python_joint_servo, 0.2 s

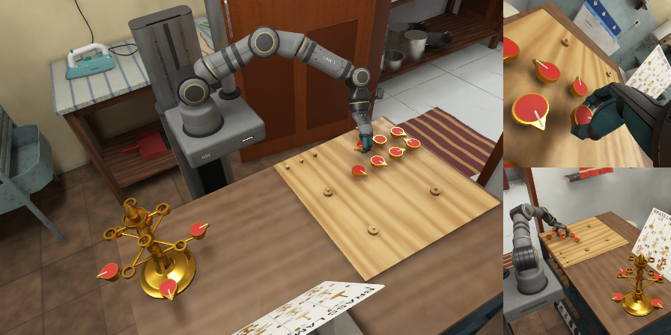R joints -78 62 -27 63 -16 58 99, 398 433 51, 0 0 -100, 90 -43 0, 35, tips 13 14 104, 18 62 105, 3 63 105. Torso joints 592. Base. Camera 1013 -186 830, -66 24 -71, 44 89 -12
arm.servo_j([-1.357, 1.086, -0.464, 1.108, -0.285, 1.009, 1.726])
arm.gripper.move(0.035)
arm.move_thumb(0.013, 0.014, 0.104)
arm.move_index(0.018, 0.062, 0.105)
arm.move_middle(0.003, 0.063, 0.105)
torso.move(0.592)
base.move(0.000, 0.000, 0.000)

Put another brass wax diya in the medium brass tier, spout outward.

arm.servo_j([-1.317, 0.907, -0.485, 1.315, -0.341, 0.858, 1.573])
arm.gripper.move(0.020)
arm.move_thumb(0.013, 0.028, 0.102)
arm.move_index(0.017, 0.053, 0.104)
arm.move_middle(0.004, 0.058, 0.104)
